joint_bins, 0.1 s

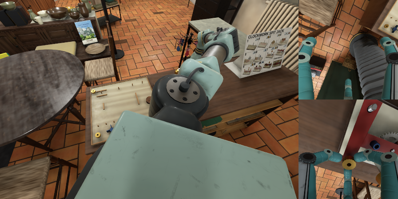R joints 96 112 -131 42 -85 77 55, -26 -824 83, 0 0 -100, 88 48 0, 28, tips 0 -23 132, 20 10 131, -18 9 132. L joints 112 20 -94 91 -107 114 -56, 487 56 375, 0 0 -100, 0 -100 0, 142, tips 0 82 147, 71 -41 147, -71 -41 147. Torso joints 392. Base. Head -71 53. Camera 48 -74 658, 19 -57 -80, -95 -33 0

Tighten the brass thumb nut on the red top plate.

128 128 128 128 128 128 84 52 128 128 128 129 129 128 128 128 128 128 128 128 128 128 128 128 255 128 128 128 128 128 128 128 128 128 128 128 128 128 128 128
